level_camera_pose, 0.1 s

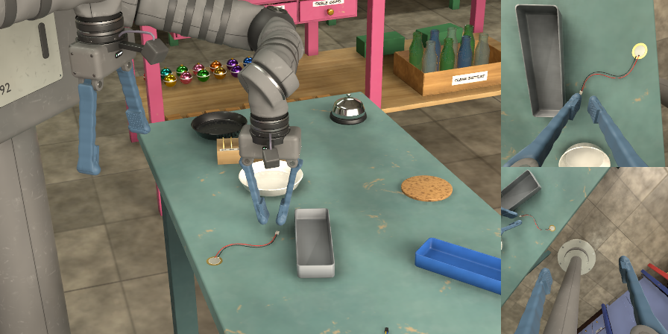R -213 512 1076, 0 100 0, -39 0 -92, 124. L 11 739 1249, 0 100 0, -99 0 17, 13. Camera 770, -2 46 89, 100 4 0
R447628519500600500461500408124 L503685562500600500401500517013

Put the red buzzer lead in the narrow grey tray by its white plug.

L502688562500600500401500510013
